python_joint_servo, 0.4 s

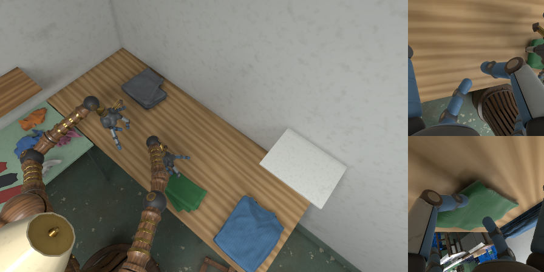R joints -25 79 -112 31 -96 96 -33, 722 126 859, 1 -54 -84, 2 -84 54, 46, tips 0 -33 179, 141 0 162, 0 32 178, -140 0 163. L joints 78 64 -70 98 -101 90 -32, 684 514 1030, 30 -30 -91, 64 -64 42, 30, tips 0 25 179, 144 0 160, 0 -25 179, -146 0 158. Torso joints 362. Base. Camera 295 -377 2520, 40 29 -87, 66 -75 6
right.servo_j([-0.429, 1.378, -1.950, 0.549, -1.669, 1.677, -0.582])
right.gripper.move(0.046)
right.move_thumb(0.000, -0.033, 0.179)
right.move_index(0.141, 0.000, 0.162)
right.move_middle(0.000, 0.032, 0.178)
right.move_ring(-0.140, 0.000, 0.163)
left.servo_j([1.362, 1.121, -1.228, 1.715, -1.761, 1.570, -0.555])
left.gripper.move(0.030)
left.move_thumb(0.000, 0.025, 0.179)
left.move_index(0.144, 0.000, 0.160)
left.move_middle(0.000, -0.025, 0.179)
left.move_ring(-0.146, 0.000, 0.158)
torso.move(0.362)
base.move(0.000, 0.000, 0.000)

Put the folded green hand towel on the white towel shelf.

right.servo_j([-0.359, 1.400, -1.938, 0.671, -1.662, 1.654, -0.532])
right.gripper.move(0.057)
right.move_thumb(0.000, -0.038, 0.179)
right.move_index(0.146, 0.000, 0.158)
right.move_middle(0.000, 0.038, 0.179)
right.move_ring(-0.146, 0.000, 0.157)
left.gripper.move(0.031)
left.move_thumb(0.000, 0.026, 0.179)
left.move_index(0.146, 0.000, 0.157)
